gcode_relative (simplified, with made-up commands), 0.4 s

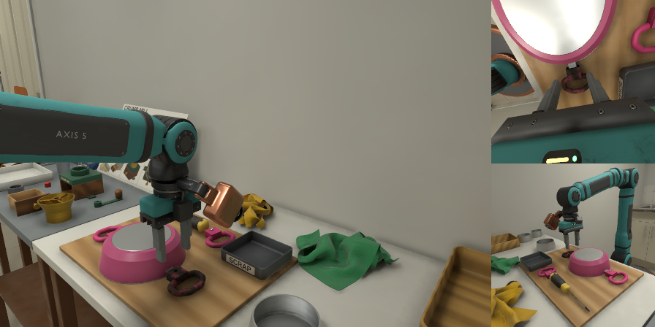R 554 162 81, 0 0 -100, 97 22 0, 50. Camera 308 -393 440, 58 76 -29, 80 -60 2

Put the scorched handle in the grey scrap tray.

G91 G1 X1.1 Y0.4 Z-33.4 A0.0 B0.0 C0.0 S47.3
